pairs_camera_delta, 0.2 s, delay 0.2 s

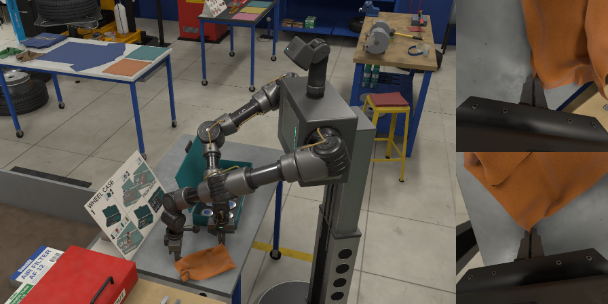R -26 384 1829, 1 84 54, -100 -2 6, 2. L -206 429 1763, 1 84 54, 2 54 -84, 2. Base. Camera 2168, -2 -84 -54

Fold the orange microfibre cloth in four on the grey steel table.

R: position x=+0 y=-3 z=-3 rotation rx=+0.0 ry=+0.0 rz=-0.1 grip=+1 | L: position x=+0 y=-4 z=-3 grip=+1 | base forward=+0 left=+0 turn_left=+0.0
